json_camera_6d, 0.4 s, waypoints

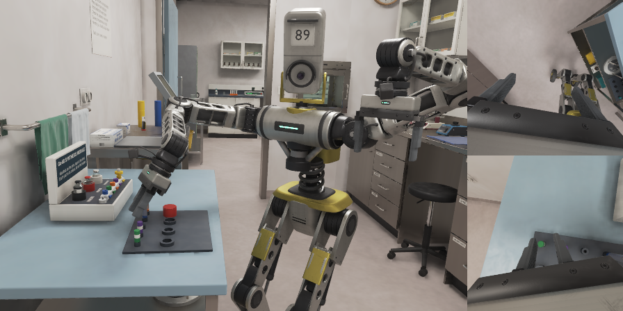R -267 150 992, -50 86 -6, -46 -21 86, 32. L 333 -10 805, -3 98 21, -74 -16 66, 110. Base. Camera 1268, 3 -98 -21
{"right": {"position": [-0.267, 0.150, 0.992], "rotation": [-0.730, -0.464, -0.502, -0.462, -0.206, 0.862], "gripper": 0.032}, "left": {"position": [0.333, -0.010, 0.805], "rotation": [-0.675, 0.135, -0.725, -0.737, -0.163, 0.656], "gripper": 0.110}, "base": [0.000, 0.000, 0.000]}

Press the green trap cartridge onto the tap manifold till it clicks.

{"right": {"position": [-0.263, 0.176, 0.981], "rotation": [-0.719, -0.468, -0.513, -0.479, -0.201, 0.855], "gripper": 0.032}, "left": {"position": [0.333, -0.010, 0.805], "rotation": [-0.675, 0.135, -0.725, -0.737, -0.164, 0.656], "gripper": 0.110}, "base": [0.000, 0.000, 0.000]}
